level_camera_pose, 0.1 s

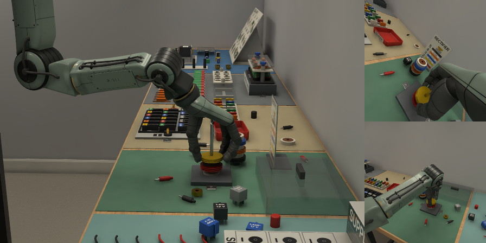R 69 453 1232, 0 100 0, 94 0 33, 47, tips 19 25 148, 27 90 150, 5 91 150, -16 85 145. Camera 515, 0 29 96, 100 0 0
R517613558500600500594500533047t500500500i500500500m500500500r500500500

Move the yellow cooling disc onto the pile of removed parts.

R517611558500600500594500533032t501517497i500489498m500493498
